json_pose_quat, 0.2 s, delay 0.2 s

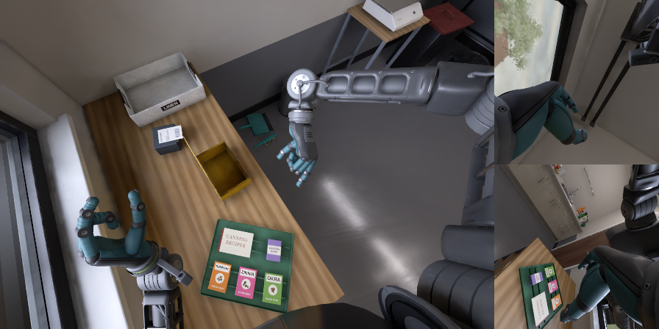R 355 -213 369, -19 49 -85, -98 -7 18, 61, tips 15 -5 124, 15 98 126, 6 44 74, -10 40 66. L 346 147 595, 71 -46 54, 12 -67 -73, 25, tips 15 -19 124, 16 -75 126, 6 -44 74, -10 -40 66. Base. Head -22 68. Camera 213 -21 896, 35 -14 -93, -37 -93 0
{"right": {"position": [0.355, -0.213, 0.369], "rotation": [0.112, -0.687, 0.672, 0.252], "gripper": 0.061, "thumb": [0.015, -0.005, 0.124], "index": [0.015, 0.098, 0.126], "middle": [0.006, 0.044, 0.074], "ring": [-0.010, 0.040, 0.066]}, "left": {"position": [0.346, 0.147, 0.595], "rotation": [0.208, -0.329, 0.351, -0.852], "gripper": 0.025, "thumb": [0.015, -0.019, 0.124], "index": [0.016, -0.075, 0.126], "middle": [0.006, -0.044, 0.074], "ring": [-0.010, -0.040, 0.066]}, "base": [0.000, 0.000, 0.000], "head": [-0.381, 1.182]}

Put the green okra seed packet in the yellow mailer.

{"right": {"position": [0.309, -0.205, 0.311], "rotation": [0.047, -0.517, 0.795, 0.314], "index": [0.015, 0.099, 0.125]}, "left": {"gripper": 0.024, "thumb": [0.015, -0.020, 0.125], "index": [0.015, -0.074, 0.125]}}
